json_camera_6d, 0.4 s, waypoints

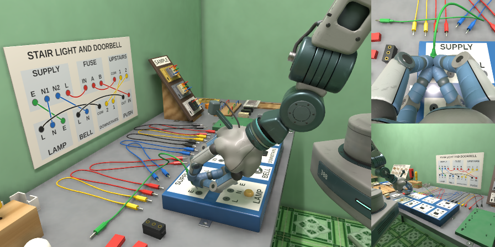R 28 116 606, -66 55 51, 74 32 60, 2, tips 0 -12 158, 13 0 159, 0 9 157, -9 0 157. Base. Camera 396, -5 -94 -33
{"arm": {"position": [0.028, 0.116, 0.606], "rotation": [-0.164, -0.770, 0.617, 0.737, 0.320, 0.595], "gripper": 0.002, "thumb": [0.000, -0.012, 0.158], "index": [0.013, 0.000, 0.159], "middle": [0.000, 0.009, 0.157], "ring": [-0.009, 0.000, 0.157]}, "base": [0.000, 0.000, 0.000]}

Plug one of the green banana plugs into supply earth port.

{"arm": {"position": [0.028, 0.120, 0.610], "rotation": [-0.164, -0.770, 0.617, 0.738, 0.319, 0.594], "gripper": 0.000, "thumb": [0.000, 0.009, 0.145], "index": [-0.018, 0.000, 0.138], "middle": [0.000, -0.018, 0.138], "ring": [0.018, 0.000, 0.137]}, "base": [0.000, 0.000, 0.000]}
